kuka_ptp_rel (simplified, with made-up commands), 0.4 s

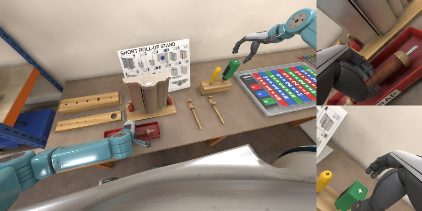R joints 70 74 -61 69 93 -53 -9, 540 -552 264, 4 9 -100, 100 0 4, 66, tips 15 6 124, 24 87 125, 6 87 125. L joints 45 27 -92 116 1 -87 90, 352 57 36, 1 0 -100, -100 4 -1, 17, tips 15 -29 124, 23 -62 125, 6 -62 125. Torso joints 360. Base. Camera 119 -17 622, 53 -13 -84, -24 -97 0

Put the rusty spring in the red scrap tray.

R: PTP_REL {A1 -0.10, A2 -0.09, A3 -0.03, A4 -0.13, A5 0.03, A6 0.10, A7 -0.08}
R: GRIP(66.3)
L: PTP_REL {A1 -0.72, A2 -0.30, A3 -0.60, A4 -2.24, A5 -0.96, A6 1.92, A7 0.55}
L: GRIP(2.7)
SET_torso({t1 0.8})
